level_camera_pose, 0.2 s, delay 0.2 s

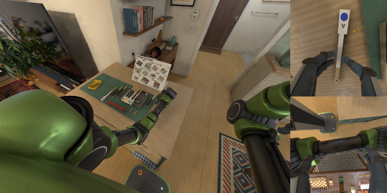R 297 216 22, 0 100 0, 50 0 87, 126, tips 0 -75 146, 12 74 147, -12 74 147. L 145 732 525, 4 100 -5, -59 7 81, 18, tips 0 18 146, 12 -17 147, -12 -17 147. Base. Head 30 48. Camera 1663, 0 75 67, 100 0 0
R574554255500600500550500587126t500500500i500500500m500500500 L536683381504600495441507581018t500500500i500500500m500500500 B500500500 E500500

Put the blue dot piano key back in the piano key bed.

L536687381504600495441507580018
